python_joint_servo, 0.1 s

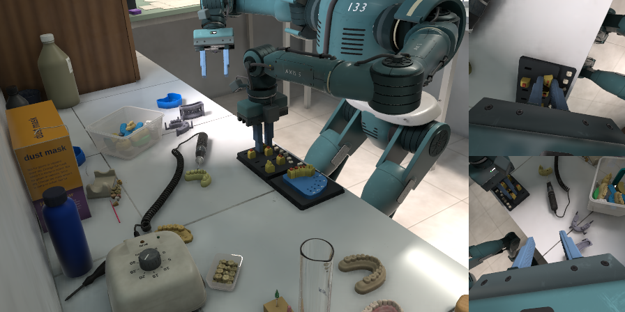R joints 79 76 -68 131 -82 61 -5, 396 -181 142, 32 54 -77, 86 -51 0, 50. L joints 87 31 -90 108 87 -89 -13, 412 82 33, 0 0 -100, -100 -1 0, 15. Torso joints 264. Base. Camera 895 838 515, -41 -77 -49, -87 50 -6
right.servo_j([1.380, 1.323, -1.193, 2.287, -1.428, 1.063, -0.084])
right.gripper.move(0.050)
left.servo_j([1.521, 0.536, -1.572, 1.881, 1.525, -1.558, -0.219])
left.gripper.move(0.015)
torso.move(0.264)
base.move(0.000, 0.000, 0.000)

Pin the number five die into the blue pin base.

left.servo_j([1.528, 0.536, -1.565, 1.882, 1.535, -1.567, -0.219])
left.gripper.move(0.000)
